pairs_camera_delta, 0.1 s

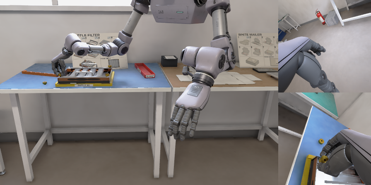R -480 -114 1381, -1 94 35, -96 -10 25, 17, tips 16 30 124, 22 61 125, 5 63 125, -12 57 121, -30 58 109. L 140 105 705, -1 94 34, 67 -25 70, 96, tips 15 12 123, 26 -105 124, 5 -106 125, -16 -106 122, -40 -102 103. Base. Camera 1225, 1 -94 -34

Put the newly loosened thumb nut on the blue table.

R: position x=+0 y=-1 z=+1 rotation rx=+0.2 ry=-22.5 rz=-8.2 grip=-15 thumb thumb_x=+0 thumb_y=+17 thumb_z=-5 index index_x=-1 index_y=-7 index_z=-2 middle middle_x=+0 middle_y=-5 middle_z=-2 ring ring_x=+0 ring_y=+0 ring_z=+0 little little_x=+0 little_y=+0 little_z=+0 | L: position x=-1 y=+0 z=+1 | base forward=+0 left=+0 turn_left=+0.0
